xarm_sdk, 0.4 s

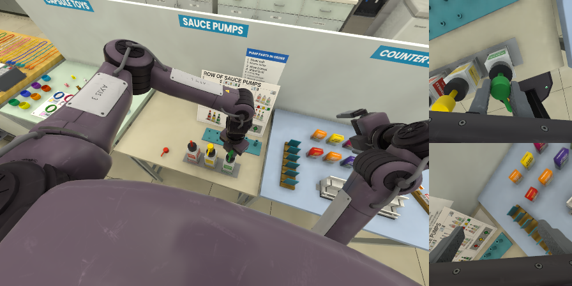R 494 -290 1191, 64 0 -77, -58 -65 -49, 110. L 433 44 974, 0 0 -100, -45 -89 0, 28. Base. Camera 119 20 1585, 47 16 -87, 31 -95 0
right.set_servo_cartesian([493.7, -290.1, 1191.4, -147.5, -24.8, -56.5])
right.set_gripper_position(850)
left.set_servo_cartesian([433.0, 44.4, 974.2, -179.8, 0.1, -26.7])
left.set_gripper_position(216)
base.move(0.0, 0.0, 0.0)

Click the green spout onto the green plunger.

right.set_servo_cartesian([492.9, -290.3, 1191.7, -147.5, -24.8, -56.5])
left.set_servo_cartesian([432.3, 44.4, 958.1, -179.8, 0.1, -26.8])
left.set_gripper_position(104)
base.move(0.0, 0.1, 0.0)
